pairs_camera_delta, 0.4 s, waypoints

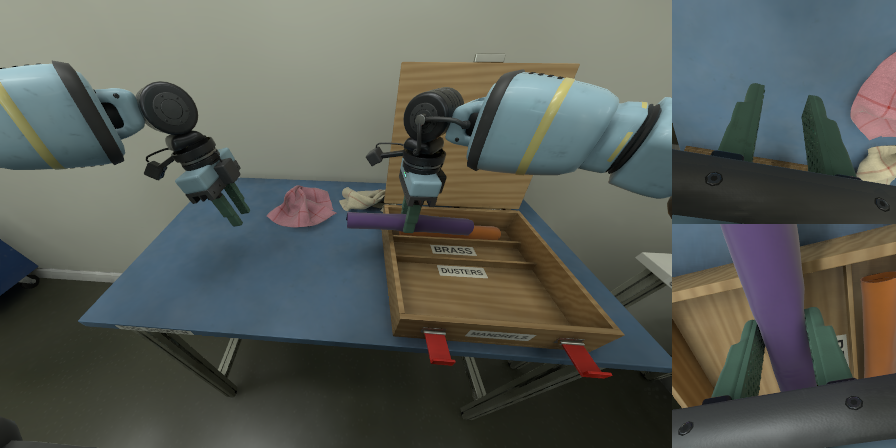R 152 -6 476, 0 78 62, 8 -62 78, 31. L -203 -21 471, 26 73 63, 9 -67 74, 30. Base. Head 5 42. Camera 452, 0 -74 -67

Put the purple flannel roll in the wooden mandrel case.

R: position x=+139 y=+6 z=+18 rotation rx=+0.0 ry=+0.1 rz=-0.1 grip=-31 | L: position x=+0 y=+0 z=+0 | head pan=-0.1 tilt=+0.0
